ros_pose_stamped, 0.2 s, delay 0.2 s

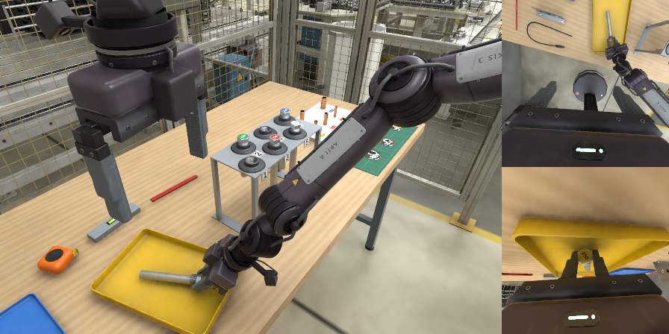R 643 -28 25, 61 21 -76, -33 94 0, 27. L 530 117 457, 0 0 -100, 0 -100 0, 110. Camera 311 315 663, 41 -71 -58, -87 -49 -2
right_pose: {position: {x: 0.6431, y: -0.0284, z: 0.0249}, orientation: {x: -0.156, y: 0.925, z: 0.057, w: 0.341}}
right_gripper: {position: 0.0268}
left_pose: {position: {x: 0.5304, y: 0.1171, z: 0.4571}, orientation: {x: -1.000, y: 0.000, z: 0.000, w: 0.000}}
left_gripper: {position: 0.1100}

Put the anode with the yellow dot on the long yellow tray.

right_pose: {position: {x: 0.6423, y: -0.0287, z: 0.0211}, orientation: {x: -0.156, y: 0.927, z: 0.057, w: 0.338}}
right_gripper: {position: 0.0011}
left_pose: {position: {x: 0.5302, y: 0.1173, z: 0.4573}, orientation: {x: -1.000, y: 0.000, z: 0.000, w: 0.000}}
